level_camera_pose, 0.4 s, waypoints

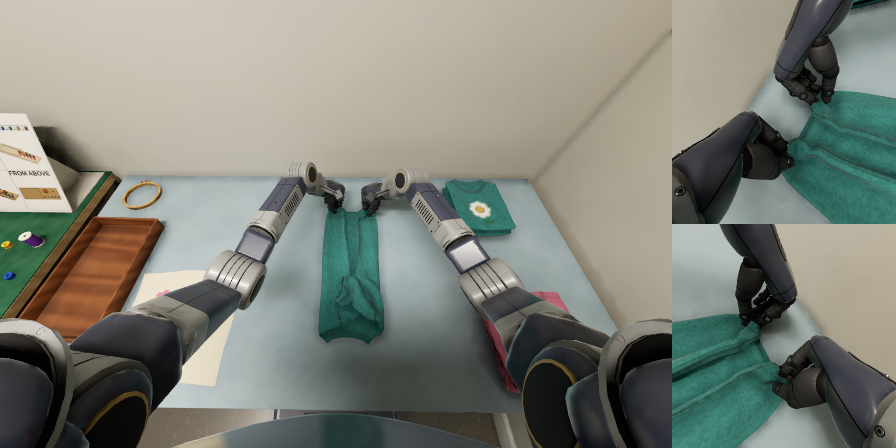R 109 663 514, -5 99 -12, -51 8 86, 0, tips 16 37 124, 22 51 126, 4 52 125, -13 47 121, -28 49 109. L -2 662 522, 4 99 -13, -61 -8 -79, 0, tips 15 -41 125, 21 -53 126, 3 -52 126, -12 -47 122, -28 -49 109. Base. Head 0 55. Camera 679, 0 82 57, 100 0 0
R527666378495599488449508586000t500500500i500500500m500500500r500500500l500500500 L500665381504599487439492421000t500500500i500500500m500500500r500500500l500500500 B500500500 E500500

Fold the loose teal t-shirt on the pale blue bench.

R528666378t503533484i496480490m501491495 L499665380504599487439492421000t505465482i498522490m501510494
